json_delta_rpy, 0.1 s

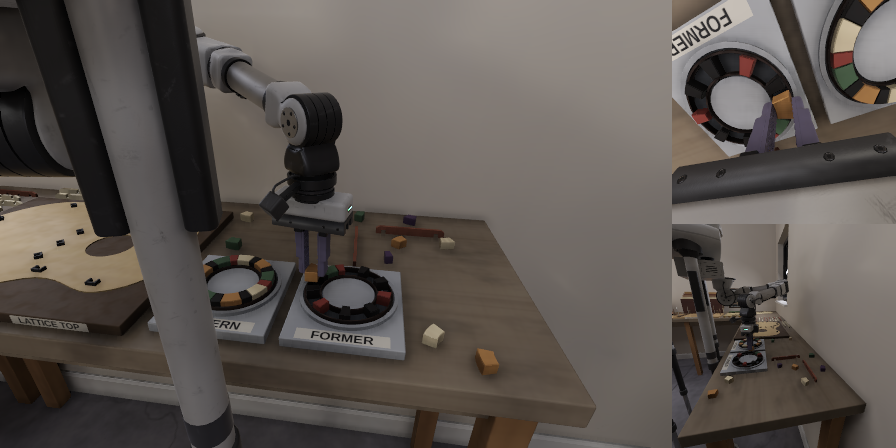R 309 -291 920, 0 -1 -100, 44 90 -1, 20. Base. Camera -157 -253 1220, 89 -14 -44, -14 -99 2

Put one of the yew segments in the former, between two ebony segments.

{"arm": {"position": {"x": 0.1, "y": -0.1, "z": -2.0}, "grip": 0.00}}
